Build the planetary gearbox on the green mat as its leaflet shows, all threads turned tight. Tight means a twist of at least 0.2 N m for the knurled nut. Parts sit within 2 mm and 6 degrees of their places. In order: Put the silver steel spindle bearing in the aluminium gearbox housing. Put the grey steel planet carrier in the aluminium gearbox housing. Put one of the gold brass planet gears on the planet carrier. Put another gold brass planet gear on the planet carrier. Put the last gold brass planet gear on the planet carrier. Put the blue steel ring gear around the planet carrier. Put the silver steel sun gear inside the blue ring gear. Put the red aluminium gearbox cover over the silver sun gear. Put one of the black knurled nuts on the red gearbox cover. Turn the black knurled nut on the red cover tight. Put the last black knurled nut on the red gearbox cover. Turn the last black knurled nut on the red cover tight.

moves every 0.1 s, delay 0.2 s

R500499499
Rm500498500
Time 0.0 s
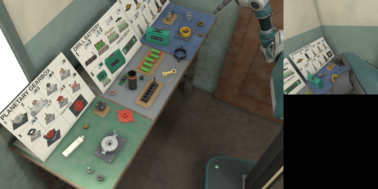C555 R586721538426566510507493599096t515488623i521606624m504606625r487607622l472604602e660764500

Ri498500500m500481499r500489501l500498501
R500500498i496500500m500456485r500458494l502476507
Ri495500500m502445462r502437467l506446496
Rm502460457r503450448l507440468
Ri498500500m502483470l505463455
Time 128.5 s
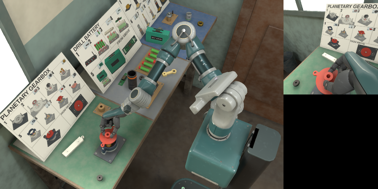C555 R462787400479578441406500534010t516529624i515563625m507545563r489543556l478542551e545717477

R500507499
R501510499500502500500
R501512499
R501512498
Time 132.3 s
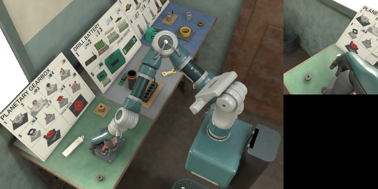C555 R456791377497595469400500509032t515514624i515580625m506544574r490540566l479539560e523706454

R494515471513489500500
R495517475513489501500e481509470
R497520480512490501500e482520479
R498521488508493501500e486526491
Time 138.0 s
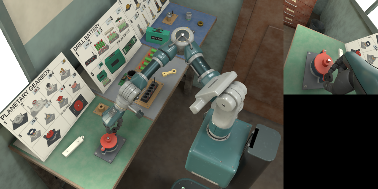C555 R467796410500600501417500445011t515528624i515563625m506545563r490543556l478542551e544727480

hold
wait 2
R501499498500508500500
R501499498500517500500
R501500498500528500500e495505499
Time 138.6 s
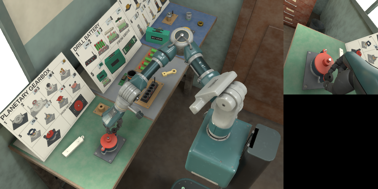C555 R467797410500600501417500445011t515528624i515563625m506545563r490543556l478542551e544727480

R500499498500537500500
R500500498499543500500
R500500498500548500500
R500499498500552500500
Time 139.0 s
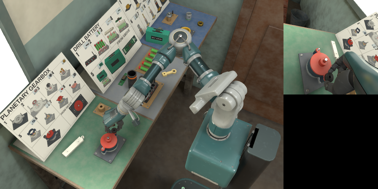C555 R467797410501600500402501480011t514528624i515563625m506545563r490543556l478542551e541728478

R500499499501553500500
R500499499501553500500e462501466
R500500499500553500500e465497464
R501500499500553499500e469487461
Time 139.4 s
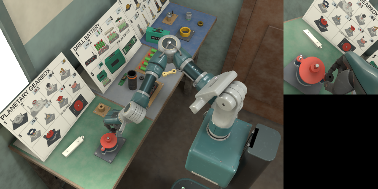C555 R467797410500600499410500543011t514528624i515563625m506545563r490543556l478542551e527730469

R501499498500553499500t505516496e473479459
R501499498501553499500e478477460
R501499498500553499500e483481464
R501499498500553499500e487490471
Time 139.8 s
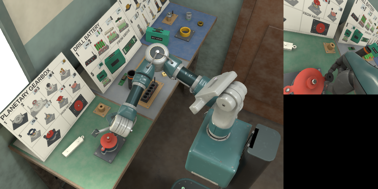C555 R467797410499600499475500597010t514529624i515563625m506545563r490543556l478542551e515725453

R501499499499553499500e490497479
R501499498499553499500
R501499498499553500500
R501500498499553500500
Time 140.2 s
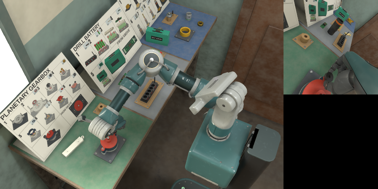C555 R467797410500600500550500586010t516529624i515564625m506545563r490543556l478542551e509720441

R501500498499553500500
R501499498499553500500e505509514
R501499498499552500500
R501499498499552500500
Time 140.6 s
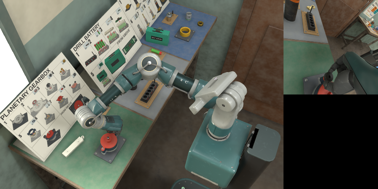C555 R467797410499600501597500525010t516529624i515564625m506545563r490543556l478542551e508725443

R501500498499552500500
R501500498499553500500t500516495
R501499498499553500500
R501499498499552500500
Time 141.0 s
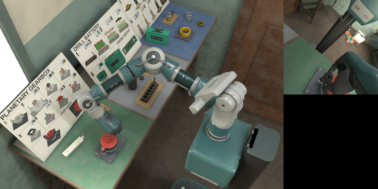C555 R467797410500600500587501450011t517528624i515563625m506545563r490543556l478542551e514727453

R501499498499552500500
R501499497500552500500
R500499497500552501500
R500500497500552501500
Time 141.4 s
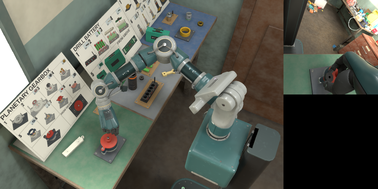C555 R468797410500600500526500403011t515528624i515563625m506545563r490543556l478542551e527725467

R500500497499552501500
R500499497499541501500
R501499498500520501500
Rt505518495i502486496
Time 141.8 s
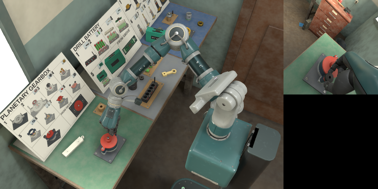C555 R467797410501600500451501413011t514528624i515562625m506545563r490543556l478542551e538710470

hold
hold
R500500498t502509498i501492498
R500500499500499500500t499500500i500499500
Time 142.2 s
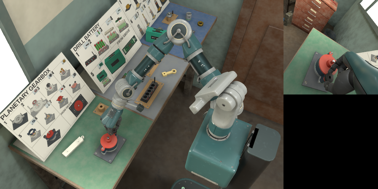C555 R467797410500600500436500423011t514528624i515563625m506545563r490543556l478542551e539703467

R500500499500498500500t499499500i500501500
R500500499501498500500t500498500
R500500499501495500500i500502499
R500500499501489500500t500498500i500502500
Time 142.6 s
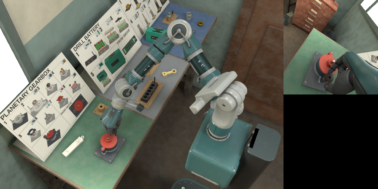C555 R467797410500600500437500422013t513526624i515564626m506545563r490543556l478542551e539704468

R500500500500473500500t500496500i500504500
R500500500500457500500
R500500501500449500500t500499500m500499502r500499501l500499501
R500500498501447500500t501501500i500502500m500499506r500499502l500499504
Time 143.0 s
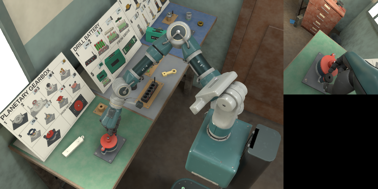C555 R467797409500600501454500411017t513523624i515566625m506545563r490543556l478542551e538712471

R501500497501446499500m500498507r500498506l500499503
R501500497501446499500t502501500m500499507r500499504l501499505e463512468
R501499498501447500500m500500505r500499506l501499504
R501499498501447500500r500499505l501499504
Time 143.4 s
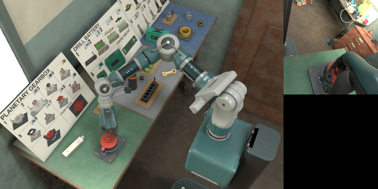C555 R467797410499600500529500404019t514523624i515570625m506543568r490542559l478540554e526727468

R501500498502447499500r500499503
R500500498502447500500m500501502r500500502
R500500498502447500500
R501500499502446500500m500500501e486492473
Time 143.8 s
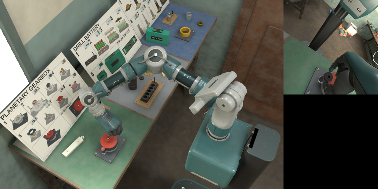C555 R467797410500600499588500453019t515523624i515570625m506543573r490540565l478539559e514729453

R501499499502446500500
R500499498502447500500e495485483
R500500498502447500500e499476485
R500499499501447501500
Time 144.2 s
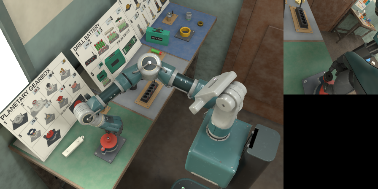C555 R467797410500600499595500530019t515523624i515570625m506543574r490540566l479539559e508727443

R501499499501447500500
R501500500501447500500e509482506
R501500499501447500500e512486514
R501499499500448500500
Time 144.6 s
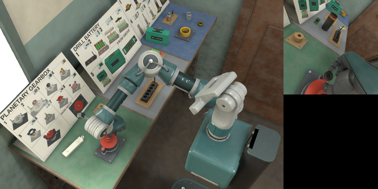C555 R467797410500600500546500589019t515523624i515570625m506543574r490540566l479539559e509718440

R501499499500448500500
R501499499501448501500
R501500499501448501500
R501500499500448500500
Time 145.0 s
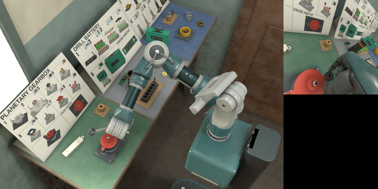C555 R467797410500600500469500595019t515523624i515570625m506543574r490540566l479539559e515712448

R500499499500447500500
R500500500500447500500e536501534
R500500499500448500500
R500499499500450500500
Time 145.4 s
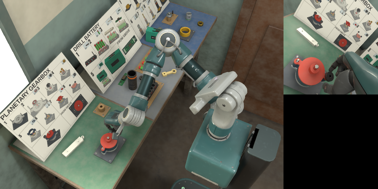C555 R467797410500600501411500546019t515523624i515570625m506543574r490540566l479539559e528710462

R500499500499460500500e520495512
R500499500499470501500
R499500499499476500500
R499500499500477500500
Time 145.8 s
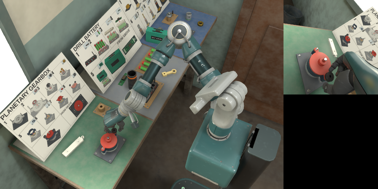C555 R468797410501600501403501476019t515523624i515570625m506543574r490540566l479539559e539709471

R499499499500482501500
hold
hold
hold
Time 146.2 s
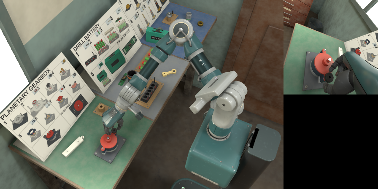C555 R467797410500600501416500446019t515523624i515570625m506543574r490540566l479539559e541706470

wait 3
R500500498
hold
hold
R501500498
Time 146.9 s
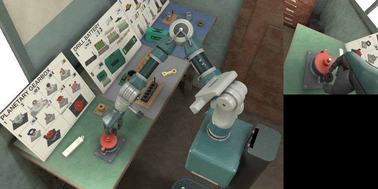C555 R467797410500600500417500445019t515523624i515570625m506543574r490540566l479539559e541707471

hold
Rt500503500i500498500
Rt500505500i500495500e502507504
hold
R501500499500501500500t500501500i500495500e502510506
Rt500499500i500495500e501511506
